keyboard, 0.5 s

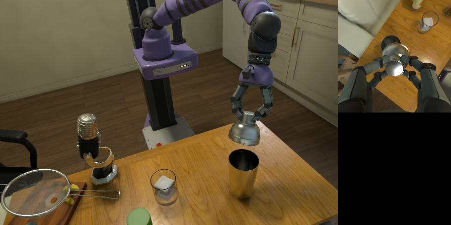R 184 428 546, -22 90 -38, -80 6 59, 24, tips 19 -19 145, 18 20 146, -18 22 146, -18 -21 146. Camera 702, -8 58 81, 99 13 0

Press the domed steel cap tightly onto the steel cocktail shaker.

> d15 f1 s13 k1 j1 x14 middle 0 0 -1 ring 0 1 0
